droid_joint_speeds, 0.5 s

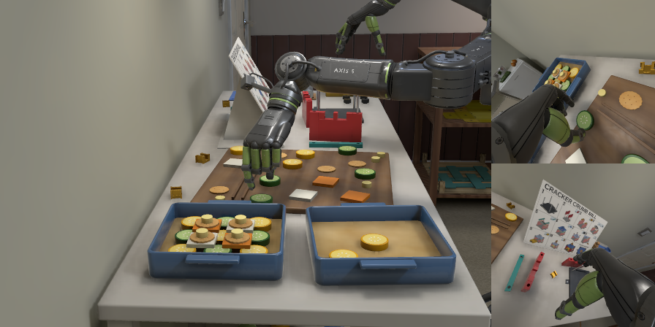R joints 113 7 -87 103 -103 95 -85, 421 70 1117, 0 0 -100, 100 0 0, 96, tips 15 -12 123, 21 106 124, 4 106 125, -13 107 122, -28 104 102. L joints 52 80 -50 78 47 -85 81, 424 669 948, 0 0 -100, -11 -99 0, 32, tips 16 -14 124, 15 -80 125, 6 -43 74, -10 -40 66, -21 -39 60. Torso joints 413. Base. Camera -110 1729 1367, 45 -84 -31, -88 -47 -2

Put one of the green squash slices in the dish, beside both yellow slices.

[0.00, 0.00, 0.00, 0.00, 0.00, 0.00, 0.00, 0.00, 0.000, 0.000, 0.000, 0.000, 0.000, 0.000, 0.000, 0.000, 0.000, 0.000, 0.000, 0.000, 0.000, 0.000, 0.000, -0.03, -0.01, -0.01, -0.01, -0.01, 0.04, 0.03, 0.66, 0.000, 0.000, 0.000, 0.000, 0.000, 0.000, 0.000, 0.000, 0.000, 0.000, 0.000, 0.000, 0.000, 0.000, 0.000, 0.000, 0.000, 0.000, 0.000]
